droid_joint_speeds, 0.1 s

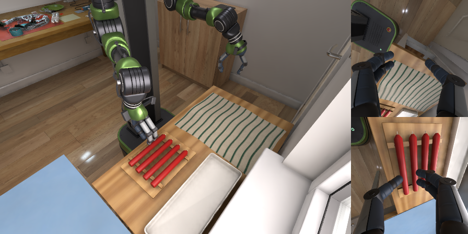R joints 22 -13 108 -8 -111 -26, 376 -332 83, 37 1 -93, 93 4 37, 28, tips 0 -23 146, 12 22 146, -12 22 146. L joints -10 -24 119 -25 -64 -139, 369 214 113, 0 0 -100, 89 45 0, 66, tips 0 42 145, 12 -40 146, -12 -40 146. Torso joints 717. Base. Camera 733 -570 626, -47 51 -72, 72 69 2

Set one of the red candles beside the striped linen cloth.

[-0.01, 0.08, -0.21, -0.04, 0.01, 0.01, 0.78, 0.000, 0.000, 0.000, 0.000, 0.000, 0.000, 0.000, 0.000, 0.000, 0.00, 0.00, -0.01, 0.00, 0.00, 0.00, 0.47, 0.000, 0.000, 0.000, 0.000, 0.000, 0.000, 0.000, 0.000, 0.000, 0.001, 0.000, 0.000, 0.00]
